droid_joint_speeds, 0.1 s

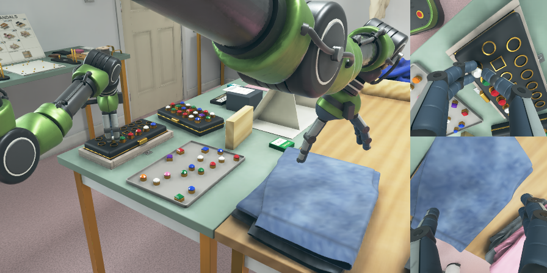R joints -13 58 31 25 -111 38, 722 -21 160, 19 6 -98, 91 -39 15, 126, tips 0 -75 146, 12 74 147, -12 74 147. L joints 36 0 109 -21 -75 -147, 411 509 76, 0 0 -100, 34 94 0, 7, tips 0 13 145, 12 -11 146, -12 -12 146. Torso joints 615. Camera 108 -409 503, 52 74 -42, 82 -57 -1

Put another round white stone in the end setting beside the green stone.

[0.00, 0.01, -0.01, 0.00, 0.00, 0.00, 0.00, 0.000, 0.000, 0.000, 0.000, 0.000, 0.000, 0.000, 0.000, 0.000, 0.01, -0.05, -0.09, -0.01, 0.14, 0.05, 1.00, 0.000, 0.000, 0.000, 0.000, 0.000, 0.000, 0.000, 0.000, 0.000, 0.000]
